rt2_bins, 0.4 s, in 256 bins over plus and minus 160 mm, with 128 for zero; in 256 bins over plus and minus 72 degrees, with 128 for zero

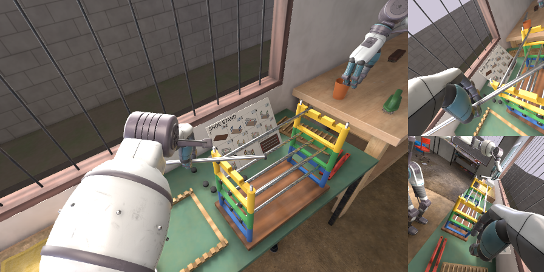R 590 -418 433, 0 0 -100, 8 100 0, 19, tips 22 38 153, 34 77 155, 9 78 154. L 625 323 448, 3 -1 -100, -85 53 -3, 8, tips 21 -44 153, 33 -72 154, 9 -72 154. Base. Camera 211 444 918, 68 -30 -67, -51 -85 -13

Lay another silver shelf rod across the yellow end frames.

0 128 128 128 128 128 128 215 128 128 128 128 128 128 128 128 128 115 51 128 127 128 150 255 128 128 128 128 128 128 128 128 128 128 128 128
